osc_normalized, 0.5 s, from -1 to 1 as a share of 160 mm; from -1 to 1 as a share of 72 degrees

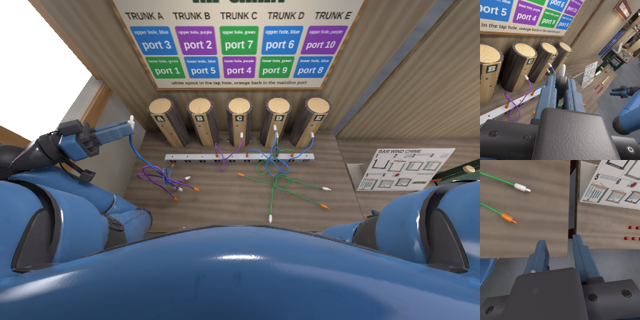R 208 -549 1093, 50 -22 -84, 20 -91 36, 36. L 370 302 1401, 56 -81 -18, -74 -58 34, 14. Base. Head 0 62. Camera 95 0 1738, 47 0 -88, 0 -100 0

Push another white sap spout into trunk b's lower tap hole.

[0.000, 0.000, 0.000, 0.000, 0.000, 0.000, 0.24, -0.001, -0.009, 0.072, 0.021, -0.019, 0.010, 0.99, 0.000, 0.000, 0.000, 0.000, 0.000]
